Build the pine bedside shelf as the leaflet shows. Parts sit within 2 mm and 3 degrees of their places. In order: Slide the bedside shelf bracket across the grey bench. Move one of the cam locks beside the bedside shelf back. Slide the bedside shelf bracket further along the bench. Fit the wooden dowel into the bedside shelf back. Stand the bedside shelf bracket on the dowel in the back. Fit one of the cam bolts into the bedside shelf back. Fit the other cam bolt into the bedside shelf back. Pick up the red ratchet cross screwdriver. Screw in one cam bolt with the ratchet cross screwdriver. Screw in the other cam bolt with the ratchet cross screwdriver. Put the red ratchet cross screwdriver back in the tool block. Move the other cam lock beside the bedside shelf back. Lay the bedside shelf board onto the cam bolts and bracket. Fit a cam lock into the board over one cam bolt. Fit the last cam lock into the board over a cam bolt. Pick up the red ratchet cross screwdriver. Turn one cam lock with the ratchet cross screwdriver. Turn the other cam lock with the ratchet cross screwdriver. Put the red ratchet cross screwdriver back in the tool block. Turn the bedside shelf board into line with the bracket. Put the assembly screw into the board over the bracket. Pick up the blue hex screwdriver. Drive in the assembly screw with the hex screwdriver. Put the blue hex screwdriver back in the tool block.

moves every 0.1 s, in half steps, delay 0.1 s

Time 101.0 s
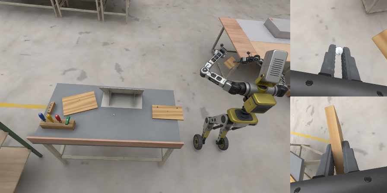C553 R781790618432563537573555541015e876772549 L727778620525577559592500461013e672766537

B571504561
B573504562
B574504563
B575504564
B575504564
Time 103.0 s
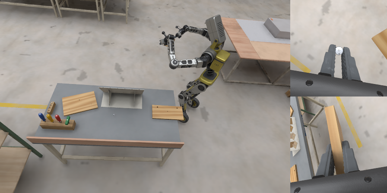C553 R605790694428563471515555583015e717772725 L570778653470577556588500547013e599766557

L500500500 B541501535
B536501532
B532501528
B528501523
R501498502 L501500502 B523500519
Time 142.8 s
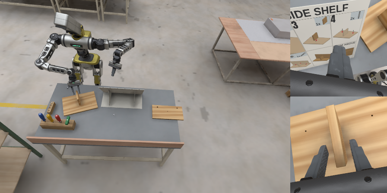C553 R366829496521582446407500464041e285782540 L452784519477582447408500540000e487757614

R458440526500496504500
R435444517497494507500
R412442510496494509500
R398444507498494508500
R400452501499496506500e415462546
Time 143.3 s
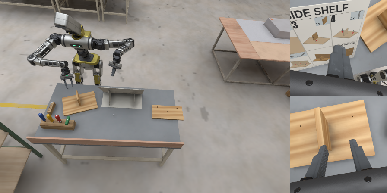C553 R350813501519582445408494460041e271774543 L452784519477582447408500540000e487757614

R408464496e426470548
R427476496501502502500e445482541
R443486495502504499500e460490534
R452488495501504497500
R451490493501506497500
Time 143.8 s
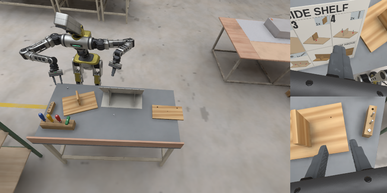C553 R329805500518582445408493461041e252767554 L452784519477582447408500540000e487757614

R440490490502510496500
R429488488503514493500
R434488489502514492500
R451492493501510494500
R474496495501506497500
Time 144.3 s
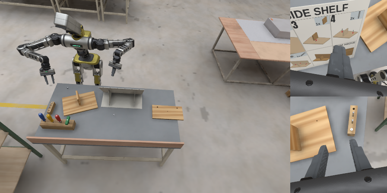C553 R313802498517582445405499470041e243766565 L452784519477582447408500540000e487757614

hold
hold
hold
B500500504
B500500515
B500500530
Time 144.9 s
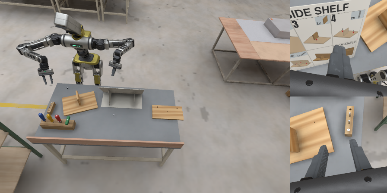C553 R312802497517582445404500471041e242766566 L453784520478582447408500539000e487757615

R503500501 L503500501 B500500545
B500500557
R503500501 L501500502 B500500566
R502500499 L501500502 B500500570
B500500570
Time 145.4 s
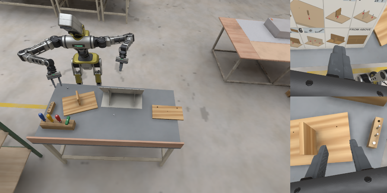C553 R337802490527582449412500452041e253766546 L470784541489582444402500520000e486757637

B500500565
B500500557
B500500546
B500500531
R498500501 L499500498 B500500515
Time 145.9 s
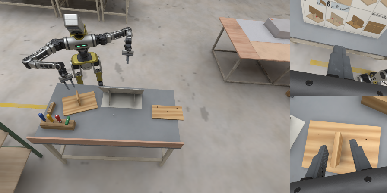C553 R365802488537582456424500435041e272766524 L484784566501582442400500499000e478757666

R496500500 L498500497
hold
hold
hold
R484510493508502505497
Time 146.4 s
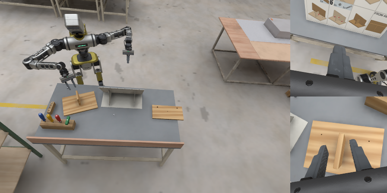C553 R366802488538582457425500434041e274766522 L485784567502582442400500497000e477757669

R463524485517504508500
R440536476525506513497
R424542469528508515493
R411546459531508516500
R400546454531508516496
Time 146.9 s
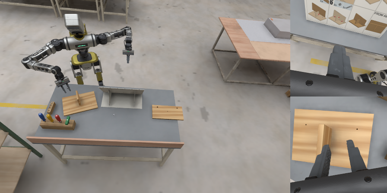C553 R352810482527592472422504438031e271766524 L485784568502582442400500497000e477757669

R396544449526510515500
R396544447523510514497
R397544448520510513500
R400544449518512514500
R409544455514514515500
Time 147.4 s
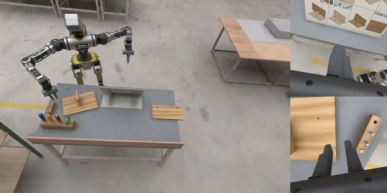C553 R325822468513599492416507447024e268768526 L485784568502582442400500497000e477757669

R424544465511514514500
R446540477507512515500
R467534488504510514500
R483522496503506508500
Re502496499
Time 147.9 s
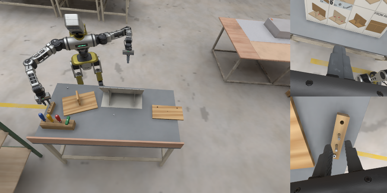C553 R309832461500600500410500456024e272770523 L485784568502582442400500497000e477757669

hold
hold
R502516499
R502532499498502501500
R503540501
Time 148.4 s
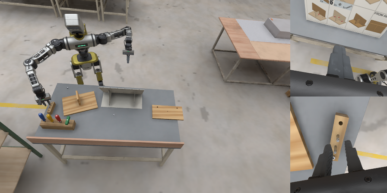C553 R309835461500600500410500457024e273770523 L485784568502582442400500497000e477757669

R503540501
R502538499
R500534500
R500520500
hold
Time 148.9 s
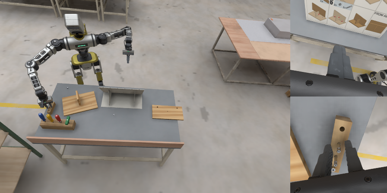C553 R309845461500600500409500458024e275774523 L485784568502582443400500497000e477757669

hold
R500498500500500500476
hold
hold
hold
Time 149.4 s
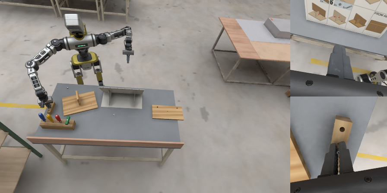C553 R309845461500600500409500457005e275774523 L485784568502582442400500497000e477757669

hold
hold
hold
hold
R497500499
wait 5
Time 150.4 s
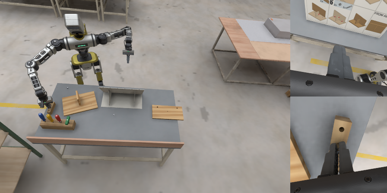C553 R309845461500600500409500458004e275774523 L485784568502582442400500497000e477757669

R500486500
R500468500
R502458499
R509456499499498498500
R527458490495492492500
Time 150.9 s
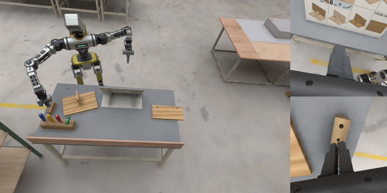C553 R309838461500600499410500457004e274772523 L485784568502582442400500497000e477757669

R549460484492484486500
R571460477488480481500
R582460477486478478500
R575466484487480480500
R561476493491486485500
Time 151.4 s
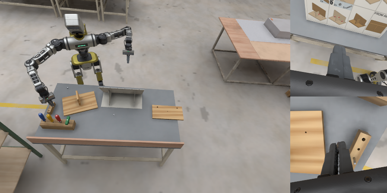C553 R325827456516598491418508443004e276770521 L485784568502582443400500497000e477757669

R550484497494490490500
R547490499496490490500
R560490503495490489500
R580492507495488489500
R599496516495486489500
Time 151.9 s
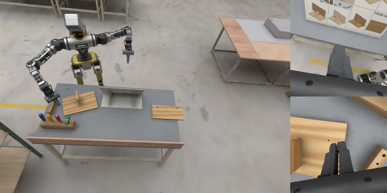C553 R341823456527595488426513434004e280771519 L485784568502582443400500497000e477757669

R613502526496486490500e545504481
R616512536497488495500
R615522541500488500500
R609534547501488506500
R603540552502488511500
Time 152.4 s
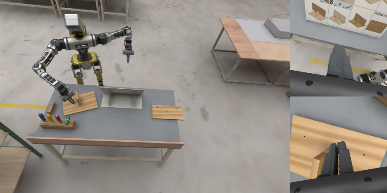C553 R371826466533594491435515425004e293773515 L485784568502582443400500497000e477757669

R595548554504486518500
R587554557506482525500
R573556553505480530500
R556554545503480531500
R538544535502482527500
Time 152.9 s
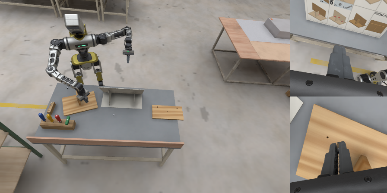C553 R394840480512599498445505416004e320776514 L485784568502582443400500497000e477757669

R525532525504486521500
R513516513502492511500
R505506504499498503500
hold
hold
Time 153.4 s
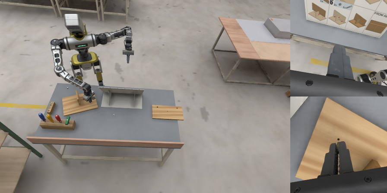C553 R399846485500600500452500412004e336778517 L485784568502582442400500497000e477757669

R500508500
R500516500
R500518500
R500514500
R500512500
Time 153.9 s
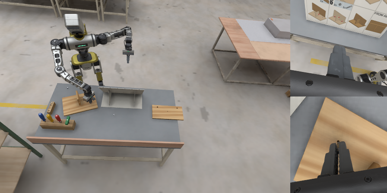C553 R399849485500600500452500412004e336779518 L485784568502582442400500497000e477757669

R500510500
R500506500
hold
hold
R499504498500546500500
R500504500500594500500
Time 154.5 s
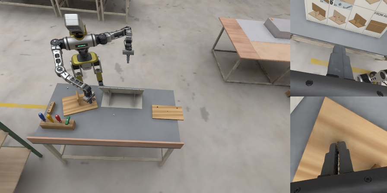C553 R399851485500600500452500412004e337780518 L485784568502582442400500497000e477757669

R499504498500612500500
R499506498500614500500
R499506498500614500500
R500508500501606502500
R498508501501568502500
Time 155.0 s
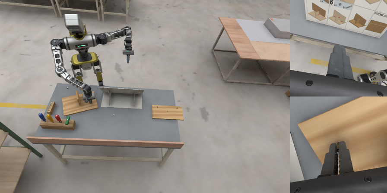C553 R399851485501600500401500488005e337781519 L485784568502582442400500497000e477757669

hold
hold
hold
R500504500
R500500500500502500516
hold
